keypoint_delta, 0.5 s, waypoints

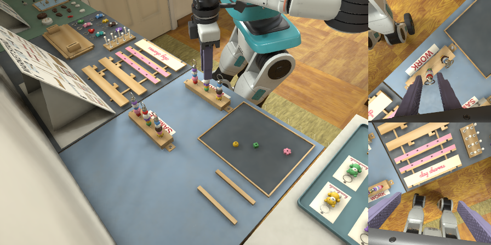R -93 303 841, 0 100 0, -18 0 98, 128. L 30 463 588, 0 100 0, 12 0 -99, 34. Base. Camera 565, -6 77 64, 100 8 0

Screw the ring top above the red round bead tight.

R500500500 L500500500521500507478500493 B500500500
